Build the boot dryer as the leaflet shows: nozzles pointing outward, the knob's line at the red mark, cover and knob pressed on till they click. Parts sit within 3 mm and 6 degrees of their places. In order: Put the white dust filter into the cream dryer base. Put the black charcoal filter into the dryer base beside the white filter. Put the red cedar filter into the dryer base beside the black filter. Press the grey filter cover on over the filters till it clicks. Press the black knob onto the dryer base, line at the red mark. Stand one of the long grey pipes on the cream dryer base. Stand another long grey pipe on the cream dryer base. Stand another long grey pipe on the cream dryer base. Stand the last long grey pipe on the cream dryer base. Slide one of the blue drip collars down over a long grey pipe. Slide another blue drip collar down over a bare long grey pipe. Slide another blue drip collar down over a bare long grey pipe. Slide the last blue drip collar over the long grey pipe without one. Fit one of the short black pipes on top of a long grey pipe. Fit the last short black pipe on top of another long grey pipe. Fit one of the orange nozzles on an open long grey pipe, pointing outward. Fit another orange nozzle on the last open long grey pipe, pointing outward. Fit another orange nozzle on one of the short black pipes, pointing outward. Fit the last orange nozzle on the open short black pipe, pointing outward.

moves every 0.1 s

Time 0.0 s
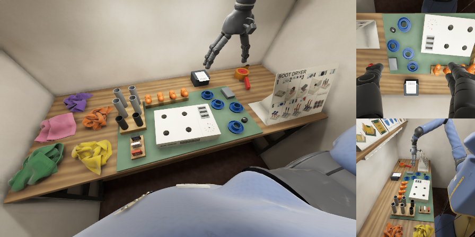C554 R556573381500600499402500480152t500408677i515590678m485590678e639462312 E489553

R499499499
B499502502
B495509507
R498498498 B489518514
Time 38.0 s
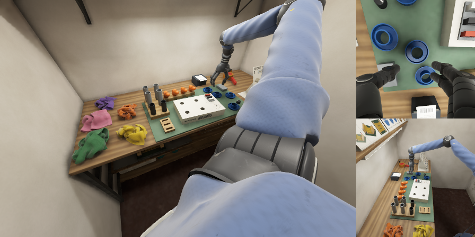C545 R590632491496600497404495471076t500450676i515549678m485549678e603509385 E454544

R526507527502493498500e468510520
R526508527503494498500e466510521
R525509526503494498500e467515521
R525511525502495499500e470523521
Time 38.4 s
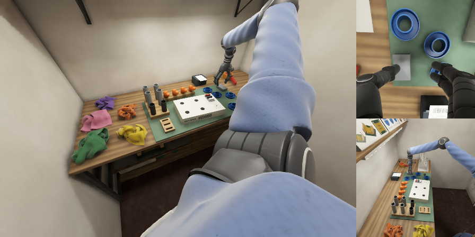C545 R600635502498600498407498463076t500450676i515549678m485549678e590511393 E454544

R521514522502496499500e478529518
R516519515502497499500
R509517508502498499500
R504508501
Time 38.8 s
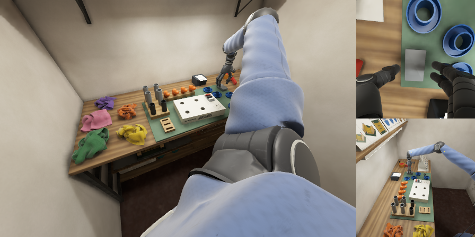C545 R608642510500600498409499458076t500450676i515549678m485549678e583520398 E454544

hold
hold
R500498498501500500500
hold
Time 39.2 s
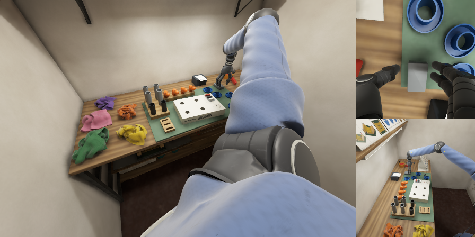C545 R609643511500600500410500457076t500450676i515549678m485549678e584520398 E454544

hold
R492492507
R486487516
R484494519
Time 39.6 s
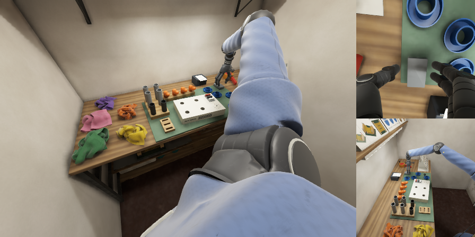C545 R606641515500600500410500457076t500450676i515549678m485549678e580522400 E454544

R488506514
R494507507501499500500
hold
hold
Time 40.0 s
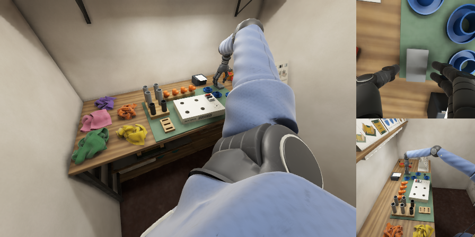C545 R603644519500600500410500456076t500450676i515549678m485549678e576528402 E454544

hold
R497505497t500504500i500496500m500496500
R496514497t500505500i500495500m500495500
R498516497t500505500m500495500
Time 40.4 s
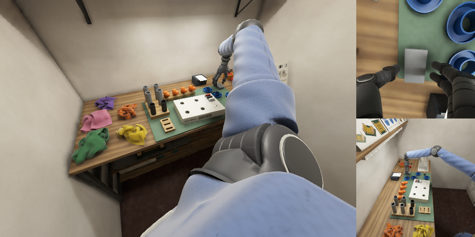C545 R602646519500600500410500456071t500453676i515546678m485546678e576529403 E454544

R500512497500500501500t500505500i500495500m500495500
R500505497t500505500i500495500m500495500
Rt500505500i500495500m500495500
Rt500505500i500495500m500495500
